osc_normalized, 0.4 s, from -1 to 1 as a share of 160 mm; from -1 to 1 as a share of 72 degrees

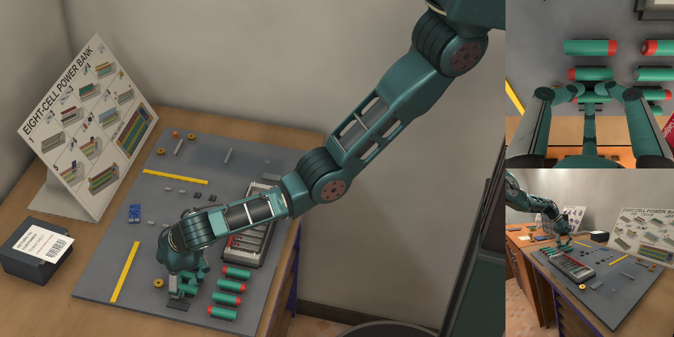R 520 278 35, 0 0 -100, -89 45 0, 22, tips 0 -18 151, 16 9 151, -19 11 152. Base. Camera 78 1125 1267, 23 -69 -68, -95 -31 0

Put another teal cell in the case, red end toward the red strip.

[-0.091, -0.291, 0.212, 0.000, 0.000, 0.000, 0.93, 0.000, 0.016, -0.004, -0.009, -0.009, -0.003, 0.006, -0.003, -0.002, 0.000, 0.000, 0.000]
